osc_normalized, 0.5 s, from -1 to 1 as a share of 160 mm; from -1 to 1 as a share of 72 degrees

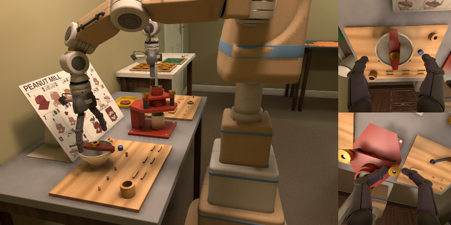R 393 -43 182, 0 0 -100, 27 -96 0, 31, tips 0 -24 146, 0 24 147. L 480 325 112, -11 0 -99, -1 -100 0, 126, tips 0 72 146, 0 -72 147. Base. Camera 64 969 478, 23 -90 -37, -97 -24 -2

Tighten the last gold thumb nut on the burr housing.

[0.001, 0.000, 0.000, 0.000, 0.002, 0.802, 0.47, 0.000, -0.008, -0.002, 0.000, 0.000, 0.000, -0.001, 0.001, 0.000, 0.000, 0.000, 0.000, -1.00, 0.000, 0.000, 0.000, 0.000, 0.000, 0.000, 0.000, 0.000, 0.000]
